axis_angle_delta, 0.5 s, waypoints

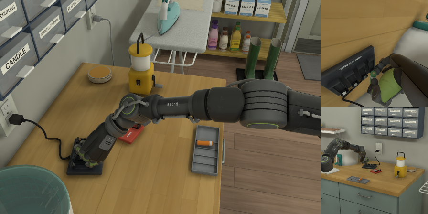R 716 -252 61, 73 -50 -46, 25 83 -49, 2, tips 19 38 97, 24 62 97, 6 50 62, -12 47 56, -26 45 51. Camera 543 322 704, -5 -76 -65, -100 6 1

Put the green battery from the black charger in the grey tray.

position: -18.0 0.4 -0.4; rotation: 0.90 0.41 -0.16 21.4; gripper: 0.0; thumb: 0.2 0.9 -0.6; index: 0.0 -1.0 -0.6; middle: 0.0 0.0 0.0; ring: 0.0 0.0 0.0; little: 0.0 0.0 0.0
